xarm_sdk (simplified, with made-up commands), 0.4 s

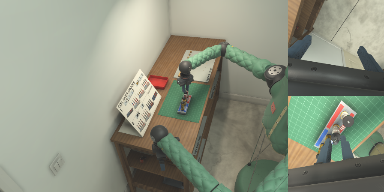R 642 -380 139, 0 0 -100, -88 -48 0, 22. L 821 257 230, 0 0 -100, 0 100 0, 110. Base. Camera 755 1018 1395, 10 -73 -67, -99 -3 -12
right.set_servo_cartesian([642.4, -379.5, 139.0, -180.0, -0.1, -61.5])
right.set_gripper_position(171)
left.set_servo_cartesian([821.2, 257.0, 230.2, 179.8, -0.1, -180.0])
left.set_gripper_position(850)
base.move(0.0, 0.0, 0.0)

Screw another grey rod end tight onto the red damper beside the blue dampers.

right.set_servo_cartesian([642.4, -380.3, 138.6, -180.0, 0.1, -10.7])
left.set_servo_cartesian([821.3, 257.3, 230.5, 179.9, 0.0, -180.0])
